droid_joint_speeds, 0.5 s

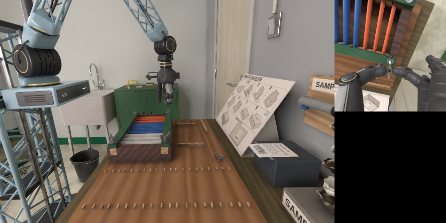R joints 26 36 38 118 -36 38 -61, 626 50 125, 0 -1 -100, -13 99 -1, 12, tips 0 -21 158, 30 100 173, 0 15 159, -30 100 173. Torso joints 566. Camera 596 -820 322, 3 96 -27, 100 -4 -5

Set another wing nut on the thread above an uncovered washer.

[-0.02, 0.02, -0.02, 0.00, -0.03, -0.02, 0.01, 1.00, 0.000, 0.000, 0.000, 0.000, 0.000, 0.000, 0.000, 0.000, 0.000, 0.000, 0.000, 0.000, 0.000]
